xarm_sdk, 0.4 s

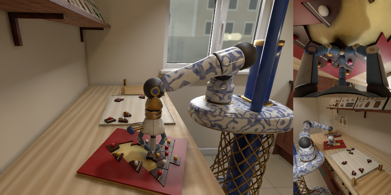R 464 344 25, 0 0 -100, -5 -100 0, 17, tips 0 -17 132, 14 8 132, -14 8 132. Base. Camera 525 908 435, -6 -95 -32, -100 6 2
arm.set_servo_cartesian([463.9, 344.0, 24.6, -179.7, -0.1, -2.8])
arm.set_gripper_position(103)
arm.move_thumb(0.0, -16.6, 132.4)
arm.move_index(14.2, 8.5, 132.4)
arm.move_middle(-14.5, 8.4, 132.3)
base.move(0.0, 0.0, 0.0)

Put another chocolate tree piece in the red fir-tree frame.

arm.set_servo_cartesian([478.6, 311.3, 61.1, -179.7, -0.2, 14.5])
arm.set_gripper_position(117)
arm.move_thumb(0.0, -17.5, 132.4)
arm.move_index(15.8, 9.0, 132.3)
arm.move_middle(-15.5, 9.3, 132.4)
base.move(-0.1, -0.1, 0.0)
